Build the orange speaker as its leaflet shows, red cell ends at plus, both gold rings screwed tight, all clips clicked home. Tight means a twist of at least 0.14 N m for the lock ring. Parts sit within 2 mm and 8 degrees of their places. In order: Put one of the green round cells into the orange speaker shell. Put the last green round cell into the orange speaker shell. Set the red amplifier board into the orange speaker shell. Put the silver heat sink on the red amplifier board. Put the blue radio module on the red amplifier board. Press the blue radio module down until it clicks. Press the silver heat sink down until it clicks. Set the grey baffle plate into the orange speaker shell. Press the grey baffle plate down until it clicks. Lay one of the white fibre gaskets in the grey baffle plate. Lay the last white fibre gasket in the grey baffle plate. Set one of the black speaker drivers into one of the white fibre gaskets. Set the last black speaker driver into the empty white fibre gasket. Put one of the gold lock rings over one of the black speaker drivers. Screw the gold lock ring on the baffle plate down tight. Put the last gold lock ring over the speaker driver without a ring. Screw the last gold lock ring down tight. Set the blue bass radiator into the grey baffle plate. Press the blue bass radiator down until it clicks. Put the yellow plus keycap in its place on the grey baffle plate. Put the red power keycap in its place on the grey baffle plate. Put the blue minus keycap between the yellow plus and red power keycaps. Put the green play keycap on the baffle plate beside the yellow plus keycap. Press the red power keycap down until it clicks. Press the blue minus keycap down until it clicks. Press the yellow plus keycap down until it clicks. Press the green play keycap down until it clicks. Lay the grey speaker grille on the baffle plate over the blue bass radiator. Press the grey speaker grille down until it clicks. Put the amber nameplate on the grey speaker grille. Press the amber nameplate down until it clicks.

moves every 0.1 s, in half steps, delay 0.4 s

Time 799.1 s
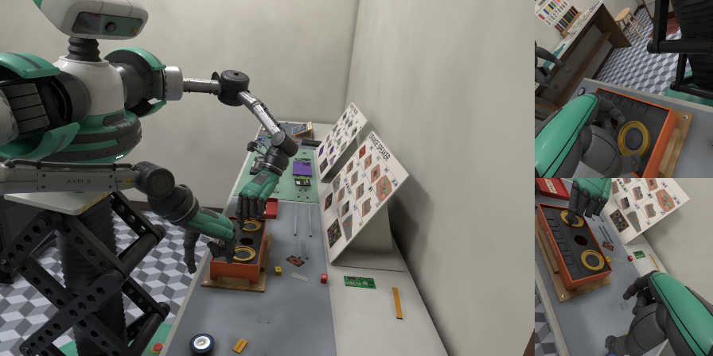C521 R485602400501600500587499550041t515508625i515584626m506543574r490540566l479539560e396535339 L501615466500600499565501576035t515488624i515419625m506457574r490460566l479461560e480540551

L500512500
L500516500
L500514500
L500508500
hold
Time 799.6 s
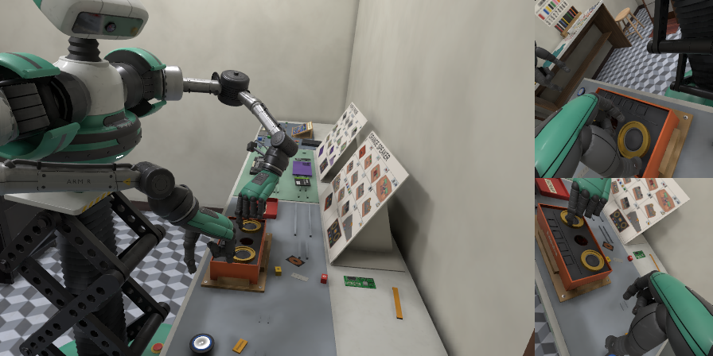C521 R485602400501600500587499550041t515508625i515584626m506543574r490540566l479539560e396535339 L501615466500600499565501576039t515490624i515417625m506457574r490460566l479461560e480540551

hold
Lt500496500i500502500
Lt500493500i500505500
hold
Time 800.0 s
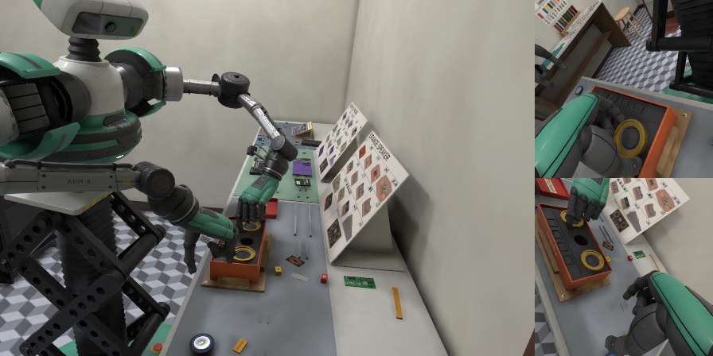C521 R485602400501600500587499550041t515508625i515584626m506543574r490540566l479539560e396535339 L501618466499600499565501576039t515490624i515417625m506457574r490460566l479461560e481542550

Lt500498500i500501500
Lt500494500i500506500m500500499r500500499l500500499
Lt500490499i501510499m500500497r500500497l501500497
Lt500488499i501512499
L500502500500512500500t501487499i501512499m500500497r500500497
L500502500500524500500m500500497r500500497l501500497
L500502500500532500500m500500497
L498502501500534500500t498488499i502512499m500500497r500500497e513500466
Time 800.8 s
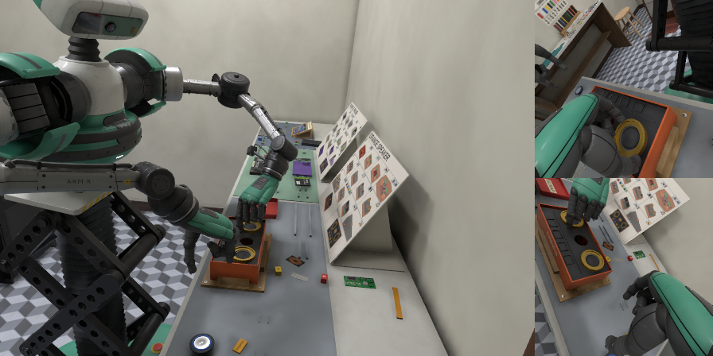C521 R485602400501600500587499550041t515508625i515584626m506543574r490540566l479539560e396535339 L501618466500600499565501576035t515488624i515419625m506456573r490460564l479461558e481542551

L498502501500534500500t495488499m500500497r500499497l500500498
L498502499500530500500
L500502500499520502500t492488499m500500497r500499498l500499498
hold
